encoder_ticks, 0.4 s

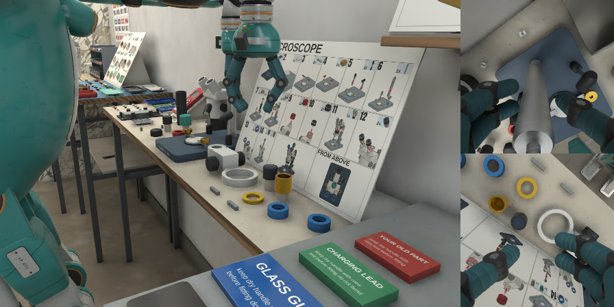R joints 54 69 -41 109 -98 97 98, 420 -306 174, -1 -1 -100, -64 77 0, 34, tips 0 -26 145, 12 25 147, -12 25 147. L joints 93 20 -76 58 -91 86 -71, 535 -11 162, -1 0 -100, -60 -80 0, 35, tips 0 27 145, 12 -26 146, -12 -26 147. Torso joints 487. Base. Camera 34 -898 305, 46 83 -31, 87 -49 0
2667,2839,1578,3291,937,3155,3160,34,0,-26,145,12,25,147,-12,25,147,3103,2280,1189,2713,1012,3026,1242,35,0,27,145,12,-26,146,-12,-26,147,487,0,0,2048

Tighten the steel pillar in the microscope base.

2667,2838,1578,3291,937,3155,3160,34,0,-26,145,12,25,147,-12,25,147,3105,2274,1188,2702,1011,3027,1844,35,0,27,145,12,-26,146,-12,-25,147,487,0,0,2048
